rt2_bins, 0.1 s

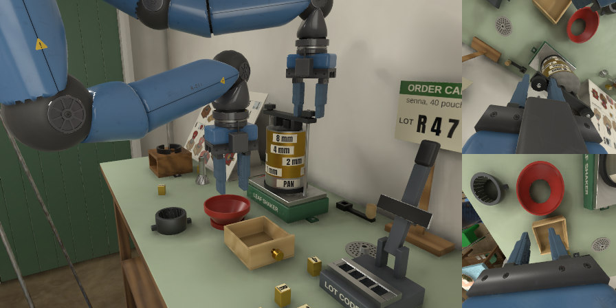R 438 -85 122, 0 -1 -100, 100 -10 0, 38. L 641 -72 253, 0 0 -100, -44 90 0, 40. Base. Camera 148 -641 361, 44 85 -27, 88 -47 -2

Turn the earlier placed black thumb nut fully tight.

0 128 128 128 128 128 128 151 128 128 134 128 128 128 147 128 128 128
